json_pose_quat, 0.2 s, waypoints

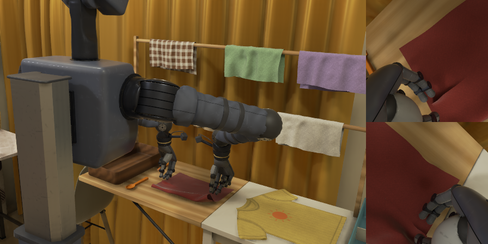R 480 -238 39, -50 6 -86, 86 -10 -50, 23, tips 15 28 124, 24 66 125, 6 65 125, -10 40 66, -21 39 59. L 502 -2 36, -51 6 -86, -85 10 51, 22, tips 15 -28 124, 24 -65 125, 7 -65 125, -10 -41 66, -22 -39 60. Base. Camera -715 -689 680, 86 43 -28, 46 -89 4
{"right": {"position": [0.480, -0.238, 0.039], "rotation": [0.196, -0.722, -0.641, 0.174], "gripper": 0.023, "thumb": [0.015, 0.028, 0.124], "index": [0.024, 0.066, 0.125], "middle": [0.006, 0.065, 0.125], "ring": [-0.010, 0.040, 0.066], "little": [-0.021, 0.039, 0.059]}, "left": {"position": [0.502, -0.002, 0.036], "rotation": [0.177, 0.642, -0.719, -0.197], "gripper": 0.022, "thumb": [0.015, -0.028, 0.124], "index": [0.024, -0.065, 0.125], "middle": [0.007, -0.065, 0.125], "ring": [-0.010, -0.041, 0.066], "little": [-0.022, -0.039, 0.060]}, "base": [0.000, 0.000, 0.000]}

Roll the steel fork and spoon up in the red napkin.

{"right": {"position": [0.486, -0.238, 0.049], "rotation": [0.186, -0.724, -0.643, 0.165], "index": [0.024, 0.065, 0.125], "middle": [0.007, 0.066, 0.125], "little": [-0.021, 0.039, 0.060]}, "left": {"position": [0.508, 0.001, 0.046], "rotation": [0.168, 0.645, -0.722, -0.187], "little": [-0.021, -0.039, 0.059]}, "base": [0.000, 0.000, -0.001]}
